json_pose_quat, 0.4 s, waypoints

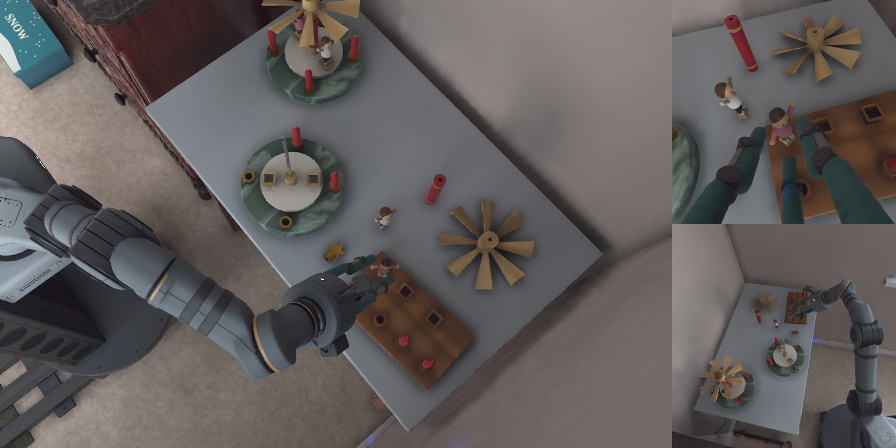R 514 -527 79, 72 2 -70, 38 -85 36, 39. Camera 323 -652 1051, 20 23 -95, 77 -63 0
{"arm": {"position": [0.514, -0.527, 0.079], "rotation": [0.096, 0.886, 0.254, 0.376], "gripper": 0.039}}

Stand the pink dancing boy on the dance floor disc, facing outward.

{"arm": {"position": [0.529, -0.527, 0.064], "rotation": [0.097, 0.885, 0.255, 0.376]}}
